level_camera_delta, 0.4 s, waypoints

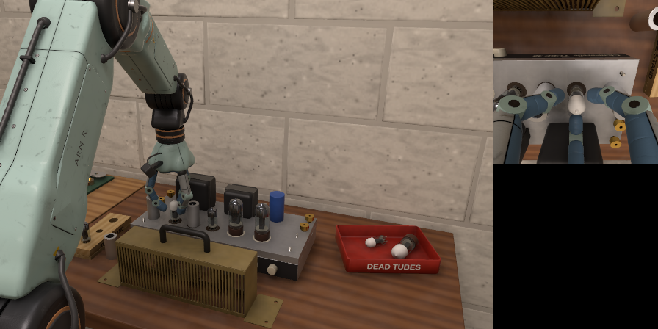R -157 429 850, 0 100 0, -63 0 77, 32, tips 0 -24 146, 21 12 146, -21 12 146. Base. Camera 1408, 0 37 93, 100 0 0

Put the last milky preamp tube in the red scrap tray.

R500500500500500500490t500504500i496498500m504497500 B500500500
